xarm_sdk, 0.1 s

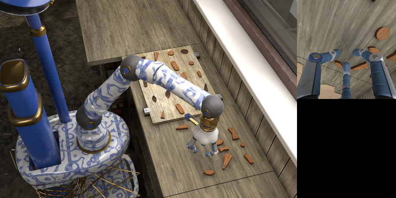R 461 -290 861, -1 1 -100, 100 -2 -1, 38, tips 0 -27 146, 23 13 146, -23 13 147. Base. Camera 90 -921 1943, 16 64 -75, 97 -25 0
arm.set_servo_cartesian([460.5, -289.8, 861.0, -179.6, -0.7, 89.0])
arm.set_gripper_position(225)
arm.move_thumb(0.0, -26.9, 146.2)
arm.move_index(23.2, 13.1, 146.3)
arm.move_middle(-23.2, 13.3, 146.6)
base.move(0.0, 0.0, 0.0)

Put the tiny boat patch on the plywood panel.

arm.set_servo_cartesian([463.1, -337.3, 855.2, -180.0, -0.1, 95.6])
arm.move_thumb(0.0, -27.0, 146.2)
arm.move_index(23.3, 13.3, 146.2)
arm.move_middle(-23.3, 13.3, 146.5)
base.move(0.2, 0.0, 0.0)
